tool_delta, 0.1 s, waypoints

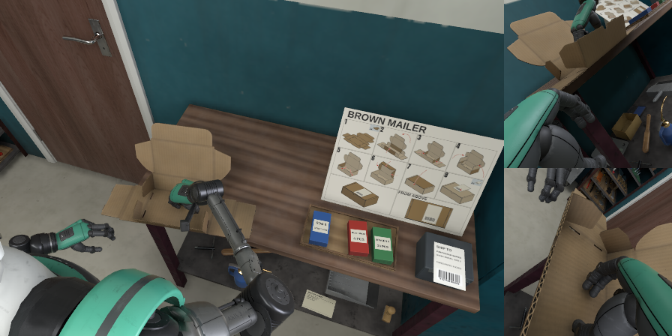R -206 939 570, 6 98 18, -90 -2 43, 40, tips 14 22 124, 23 79 125, 7 75 125, -10 41 65, -21 39 59. L -474 1022 495, 49 85 18, -71 52 -48, 45, tips 15 -17 124, 23 -77 125, 6 -77 125, -10 -40 66, -22 -39 60. Base. Camera 1737, -1 79 61, 100 1 0

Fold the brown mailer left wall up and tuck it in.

R504494516502502499503t501497501i501499501m500499500r500500500l500500500 L478491519500498500499t500499500i501500500r500500500l501500500 B500500500
